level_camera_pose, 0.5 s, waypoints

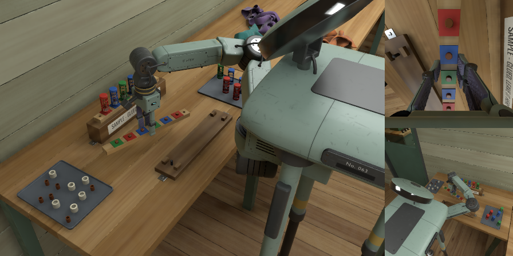R -137 796 975, 0 100 1, -63 -1 78, 31. Base. Camera 882, 1 63 77, 100 -1 0
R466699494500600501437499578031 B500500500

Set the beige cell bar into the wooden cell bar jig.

R478699495500600500488500599021
